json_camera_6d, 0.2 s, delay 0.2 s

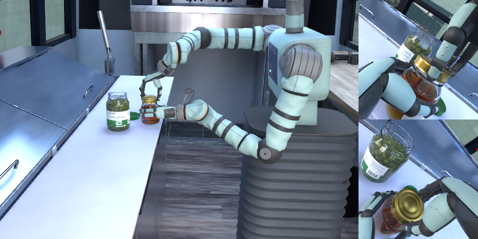R -106 -82 1529, -2 95 33, -92 -15 37, 44, tips 7 13 104, 17 73 108, 4 67 105. L -115 -38 1544, -69 -11 72, 72 -22 66, 57, tips 17 -6 104, 17 -76 105, 4 -76 105. Camera 1434, 2 -95 -33
{"right": {"position": [-0.106, -0.082, 1.529], "rotation": [-0.397, 0.291, -0.871, -0.918, -0.148, 0.369], "gripper": 0.044, "thumb": [0.007, 0.013, 0.104], "index": [0.017, 0.073, 0.108], "middle": [0.004, 0.067, 0.105]}, "left": {"position": [-0.115, -0.038, 1.544], "rotation": [-0.084, -0.971, -0.225, 0.720, -0.215, 0.660], "gripper": 0.057, "thumb": [0.017, -0.006, 0.104], "index": [0.017, -0.076, 0.105], "middle": [0.004, -0.076, 0.105]}}

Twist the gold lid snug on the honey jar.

{"right": {"position": [-0.107, -0.080, 1.528], "rotation": [-0.623, 0.249, -0.742, -0.782, -0.228, 0.580], "gripper": 0.021, "thumb": [0.015, 0.043, 0.095], "index": [0.016, 0.060, 0.107], "middle": [0.003, 0.059, 0.103]}, "left": {"position": [-0.115, -0.037, 1.545], "rotation": [-0.082, -0.971, -0.223, 0.714, -0.213, 0.667], "gripper": 0.042, "thumb": [0.012, -0.039, 0.098], "index": [0.017, -0.049, 0.102], "middle": [0.005, -0.061, 0.103]}}
